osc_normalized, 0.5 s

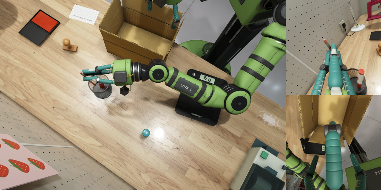R 410 52 280, 0 0 -100, 0 -100 0, 102. L 720 159 237, 96 -28 -6, -28 -96 6, 13. Camera 633 440 897, -9 -23 -97, -95 32 1

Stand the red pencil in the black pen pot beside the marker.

[0.000, 0.000, 0.000, 0.000, 0.000, 0.000, -1.00, 0.024, 0.012, -0.414, -0.037, -0.040, 0.009, 0.84]
